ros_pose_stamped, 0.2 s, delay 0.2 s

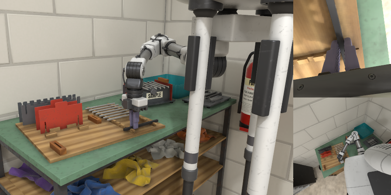R 353 266 36, 0 0 -100, -98 -21 0, 10. Base. Camera -523 687 413, 85 -46 -26, -47 -88 2
pose: {position: {x: 0.3535, y: 0.2660, z: 0.0361}, orientation: {x: -0.779, y: 0.627, z: 0.000, w: 0.001}}
gripper: {position: 0.0097}
base: {forward: 0.0000, left: 0.0000, turn_left: 0.000}

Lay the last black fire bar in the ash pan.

pose: {position: {x: 0.3541, y: 0.2657, z: 0.0509}, orientation: {x: -0.779, y: 0.627, z: 0.000, w: 0.001}}
gripper: {position: 0.0004}
